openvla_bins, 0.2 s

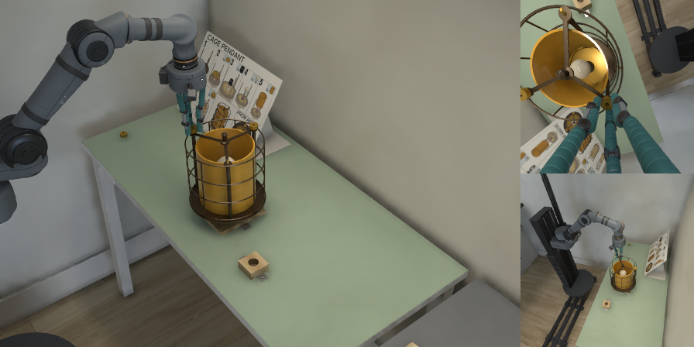R -187 -129 1836, 2 77 63, -57 53 -63, 24. Base. Camera 1333, -1 -78 -63

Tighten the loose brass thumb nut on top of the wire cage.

128 128 128 130 198 187 28 128 128 128
